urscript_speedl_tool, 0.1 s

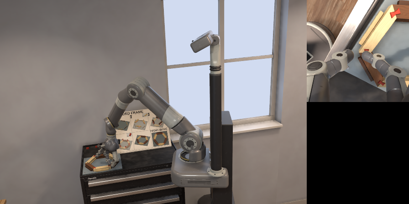R -343 952 1737, -12 99 -6, -65 -3 76, 15, tips 0 -20 176, 30 124 157, 0 18 178, -30 125 157. Base. Camera 1007, -2 30 95, 100 7 0

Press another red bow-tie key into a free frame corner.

speedl(in_tool([0.000, 0.000, 0.000, 0.00, 0.00, 0.00]), a=5)
rq_move(228)
set_thumb([0.000, 0.000, 0.000])
set_index([0.000, 0.000, 0.000])
set_middle([0.000, 0.000, 0.000])
set_ring([0.000, 0.000, 0.000])
set_base([0.000, 0.000, 0.00])
